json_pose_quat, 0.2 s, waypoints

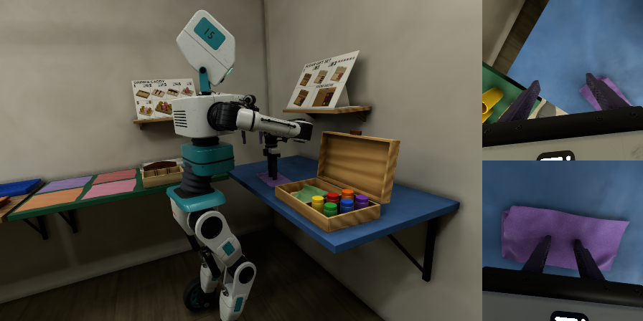R 402 -31 816, 0 0 -100, -29 -96 0, 50. L 446 219 977, 0 0 -100, 60 -80 0, 100. Base. Camera -398 -1081 1234, 49 84 -23, 85 -51 -8
{"right": {"position": [0.402, -0.031, 0.816], "rotation": [0.001, 0.989, -0.145, -0.002], "gripper": 0.050}, "left": {"position": [0.446, 0.219, 0.977], "rotation": [0.000, -0.949, -0.315, 0.000], "gripper": 0.100}, "base": [0.000, 0.000, 0.000]}

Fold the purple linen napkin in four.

{"right": {"position": [0.402, -0.031, 0.812], "gripper": 0.045}}
